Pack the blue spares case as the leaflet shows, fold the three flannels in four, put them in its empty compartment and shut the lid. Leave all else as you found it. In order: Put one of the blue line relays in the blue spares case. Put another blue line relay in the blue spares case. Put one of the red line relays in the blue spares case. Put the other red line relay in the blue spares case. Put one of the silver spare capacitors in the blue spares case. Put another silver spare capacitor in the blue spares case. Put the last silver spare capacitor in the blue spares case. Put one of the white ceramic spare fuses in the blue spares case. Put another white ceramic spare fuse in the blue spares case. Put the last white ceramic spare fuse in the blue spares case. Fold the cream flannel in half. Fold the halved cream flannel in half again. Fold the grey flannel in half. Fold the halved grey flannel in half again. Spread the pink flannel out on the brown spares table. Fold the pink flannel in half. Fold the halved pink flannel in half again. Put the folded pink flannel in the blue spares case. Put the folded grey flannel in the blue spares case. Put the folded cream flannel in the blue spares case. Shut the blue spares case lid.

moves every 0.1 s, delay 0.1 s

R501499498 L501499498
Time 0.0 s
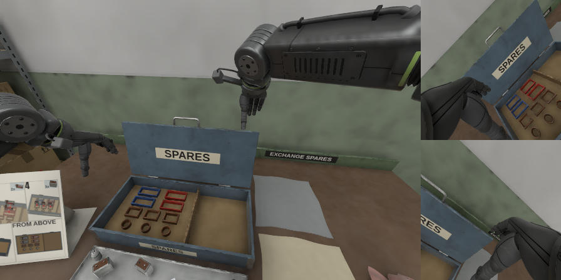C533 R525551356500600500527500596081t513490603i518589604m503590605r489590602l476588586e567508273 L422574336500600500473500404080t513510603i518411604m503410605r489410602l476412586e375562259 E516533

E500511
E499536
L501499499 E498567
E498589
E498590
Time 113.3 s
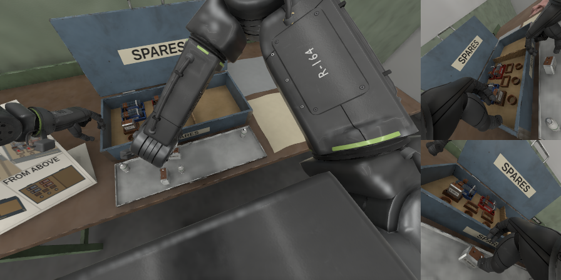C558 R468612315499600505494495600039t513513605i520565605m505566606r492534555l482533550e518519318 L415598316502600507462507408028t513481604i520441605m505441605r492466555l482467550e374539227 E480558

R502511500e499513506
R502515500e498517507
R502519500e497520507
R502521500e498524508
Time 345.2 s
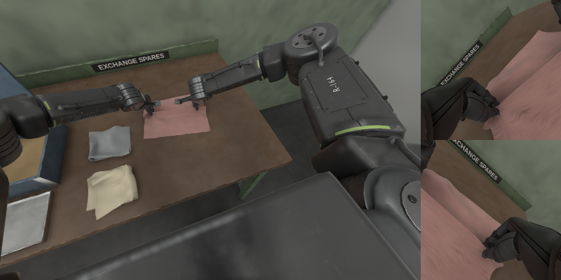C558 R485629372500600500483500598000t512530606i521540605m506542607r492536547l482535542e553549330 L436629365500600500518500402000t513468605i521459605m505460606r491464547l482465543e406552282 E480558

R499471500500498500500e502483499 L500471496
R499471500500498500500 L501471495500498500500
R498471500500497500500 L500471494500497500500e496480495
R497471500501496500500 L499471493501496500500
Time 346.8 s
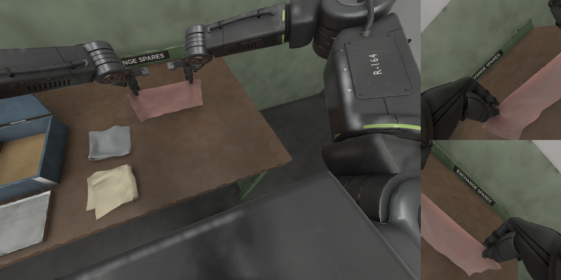C558 R481597375498600504467495594000t512530606i520540605m506542607r492536547l482535542e559531328 L435596359499600505533505406000t513468605i521459605m505460606r491464547l482465543e400532275 E480558

hold
hold
hold
hold
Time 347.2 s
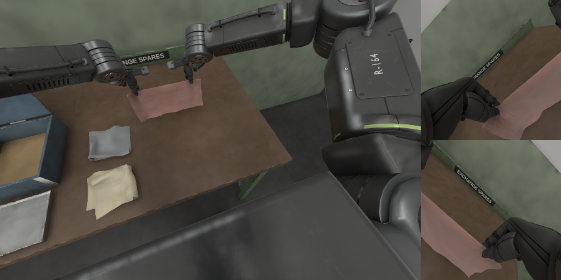C558 R481596375498600504467495594000t512530606i520540605m506542607r492536547l482535542e559531328 L435596359498600505533505406000t513468605i521459605m505460606r491464547l482465543e400532275 E480558

hold
hold
hold
hold
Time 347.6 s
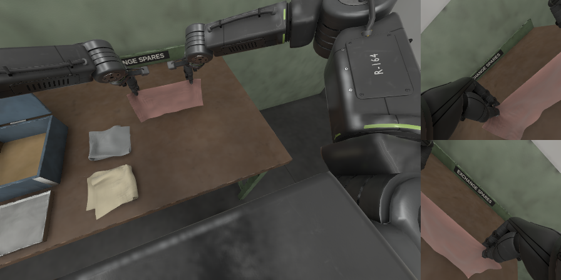C558 R481596375498600504467495594000t512530606i520540605m506542607r492536547l482535542e559531328 L435596359498600505533505406000t513468605i521459605m505460606r491464547l482465543e400532275 E480558

hold
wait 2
R500502497 L501502497
R501504495501500500500 L502504495501499500500
R502508492 L503508491
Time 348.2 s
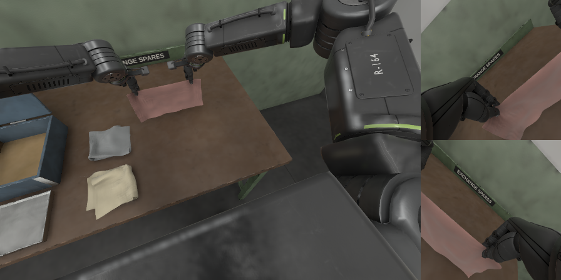C558 R481596375498600504467495594000t512530606i520540605m506542607r492536547l482535542e559531328 L435596359498600505533505406000t513468605i521459605m505460606r491464547l482465543e400532275 E480558

R504511490 L503511489
R505514487501500500500 L504514486501500501500
R506515484501500501500 L505515485
R506514482502500501500 L506514482502500501500
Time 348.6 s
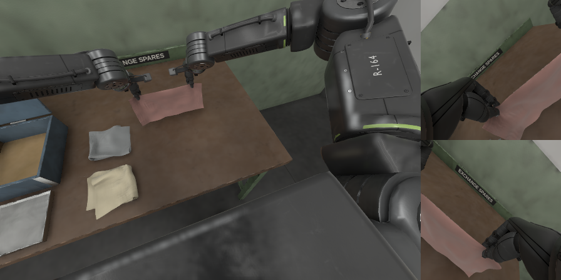C558 R482600372498600506467494594000t512530606i520540605m506542607r492536547l482535542e561533328 L436600355498600506534506406000t513468605i521459605m505460606r491464547l482465543e398534274 E480558

R507512481 L507512481
R507511480502500500500 L507511480502500501500
R507511479e506503500 L507511479e496503497
R507511479501500500500e505503500 L507511479502500500500e496503497
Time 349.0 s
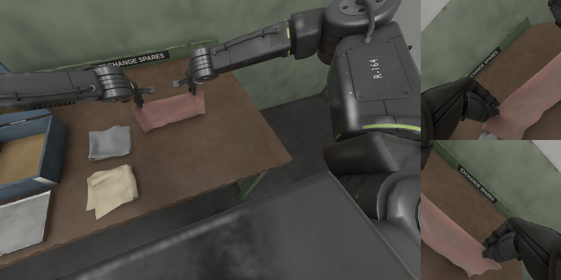C558 R484604367497600507467492594000t512530606i520540605m506542607r492536547l482535542e563535328 L438604350497600508534508406000t513468605i521459605m505460606r491464547l482465543e397536273 E480558

R507511479501500501500e504505500 L507511479
R507511480e505507500 L507511480501500500500
R507512480501500501500e505508500 L507512480501500501500
R507513481502500500500e505507500 L507513481
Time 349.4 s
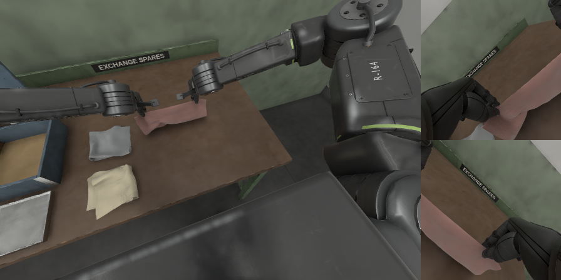C558 R486608360496600509467490594000t512530606i520540605m506542607r492536547l482535542e566537328 L440608344497600509534510406000t513468605i521459605m505460606r491464547l482465543e395537272 E480558

R507514481502500500500 L507514481501500501500
R506514481 L506514482
R506514481501500501500 L506514482502500500500
R506514482 L506514482
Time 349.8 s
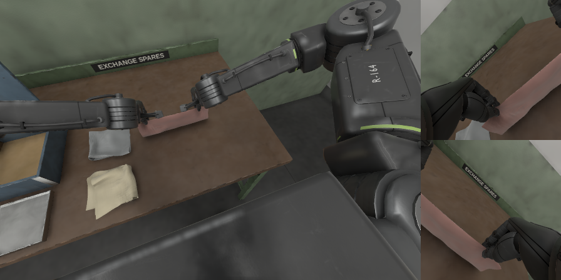C558 R488612354496599511467488594000t512530606i520540605m506542607r492536547l482535542e567539328 L442612338496599510533511406000t513468605i521459605m505460606r491464547l482465543e395539272 E480558

R507515481501500500500 L506514481
R506514482501500500500 L506514481501500501500
R506514481 L506514482e502510503
R506514482501500501500 L507515482501500501500e501509503
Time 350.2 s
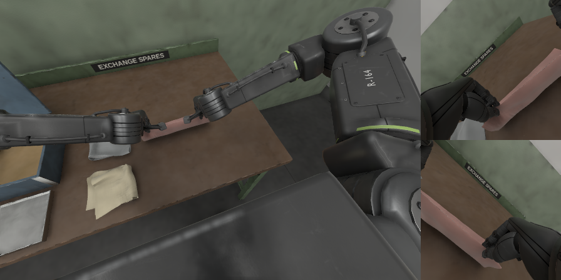C558 R490617349495599512467487594000t512530606i520540605m506542607r492536547l482535542e568543328 L444617332496599512533513407000t513468605i521459605m505460606r491464547l482465543e394543272 E480558

R506514482 L507514482e502510503
R506515482502500500500 L507515481501500500500e501512502
R506515481 L506514481501500500500e502512502
R506515481502500500500 L506514482502500500500e501512502
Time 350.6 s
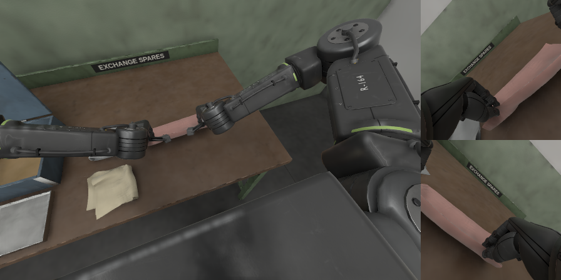C558 R492623342495599513467486593000t512530606i520540605m506542607r492536547l482535542e568548328 L446623326495599513533514407000t513468605i521459605m505460606r491464547l482465543e394548273 E480558

R506514481 L506514482
R506514482 L506515482501500501500
R507514482501500501500 L506515481501500501500
R506513484 L506513483
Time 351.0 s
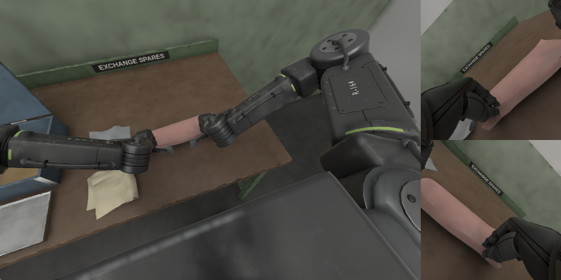C558 R494628337495599515467484593000t512530606i520540605m506542607r492536547l482535542e568553328 L448628320495599515533516407000t513468605i521459605m505460606r491464547l482465543e395552273 E480558

R505511485e497510500 L505511485501500500500
R503508488 L504508489e505504504
R503506491 L503506492e505499505
L502503495e505496505
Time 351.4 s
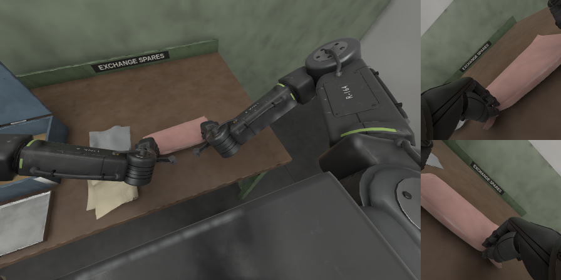C558 R496632332494599516467483593000t512530606i520540605m506542607r492536547l482535542e567555328 L450632316494599516533517407000t513468605i521459605m505460606r491464547l482465543e396554274 E480558

hold
L500500498
R500500499501500500500
hold
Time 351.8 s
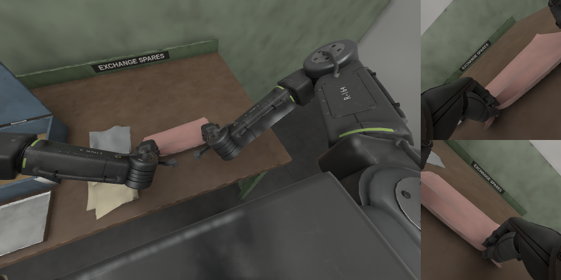C558 R496633332494599515467483593000t512530606i520540605m506542607r492536547l482535542e567556328 L450633315495599516533517407000t513468605i521459605m505460606r491464547l482465543e396554275 E480558

hold
R500499499
Rt505536481i495487493m497483489l500500501 Lt504467481i494514492m498514490r500500501
R500498499t503517492i500504500m499499496r500500502l501498502 L501499499t501486493i499499499m500498497l500500502
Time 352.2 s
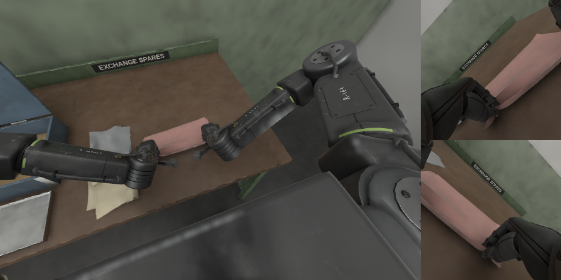C558 R496633332494598516467483593000t512530606i520540605m506542607r492536547l482535542e567556328 L450633315495599516533517407000t513468605i521459605m505460606r491464547l482465543e396554275 E480558

R500497498499500500500t501492499i500518501m500518499r500499503l501497504 L501498498t500510499i500482501m500481500r500502505l501502506
R501496498t501482499i501521501m500520500r500498507l501498506 L501496498499500500500t499520500i499477500m500478500r500502508l500501504
R501495498498500499500t500477500i500520499m500524500 L501495498t499525501i498477499m500476500
R501495498498500499500t500486500i499513499m500512500 L501494498498500499500t499515500i499488499m500488500l500500501
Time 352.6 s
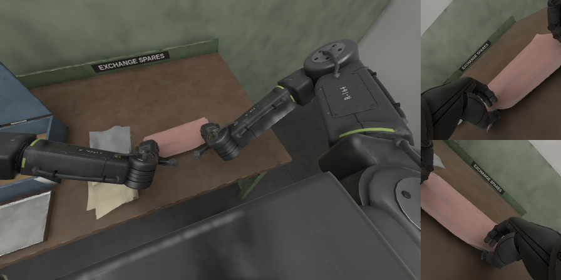C558 R496632331494599515467483593024t513521605i521558606m506558606r492534552l482532547e568555328 L450632315495599515533516407024t513478604i521441606m505442605r492466553l482467547e396554275 E480558

R500494498498500499500i499506499r500500502 L500494498498500499500t500505500i500496500
R500494498498500499500l500500501 L500494498498500499500l500500501
R500494498498500499500t500501500m500499500 L500494498498500499500i500501500m500501500l500500501
R500494498498500499500 L500494498498500499500l500500501
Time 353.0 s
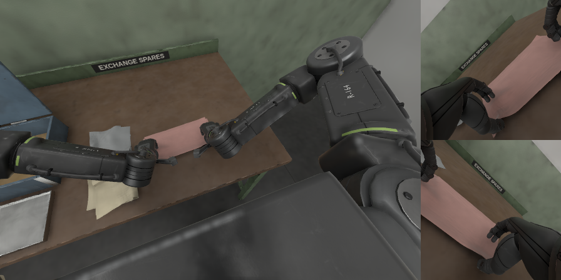C558 R496630331495599513467486594042t513512604i520566605m505567605r492534555l482533550e568554328 L450630314496599513533514407041t513488604i520434605m505434605r492466555l482467548e396552274 E480558

R501494498498500499500 L500494499498500499500
R501494499498500499500 L500495499498500500500l501500501
R500495499 L501495499
R500496499499500500500 L501496499499500500500
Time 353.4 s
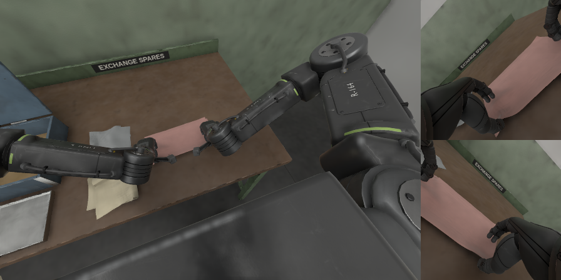C558 R497629331496599511467489594040t513513604i520566605m505566605r492534555l482533550e569552328 L450629314496599511533511406041t513488604i520434605m505434605r492466555l482467549e395551274 E480558

Ll500500501
hold
hold
R500494499498497499500 L499493501499503499500
R500487499497494499500 L498487505497506499500
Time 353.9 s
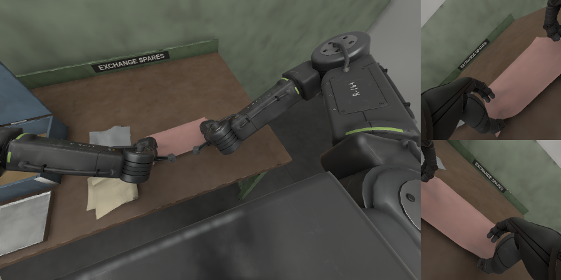C558 R497628331496599510467489594040t513513604i520566605m505566605r492534555l482533550e569552328 L450628314496599510533511406041t513488604i520434605m505434605r492466555l482467550e395550274 E480558

R499478500495490498500e511476496 L496477511495510499500e493472490
R498473500495487498500 L495472516494513499500
R497476501496482498500e517479492 L495475517495518499500
R496483501497479498500e521489492 L496482515497521499500
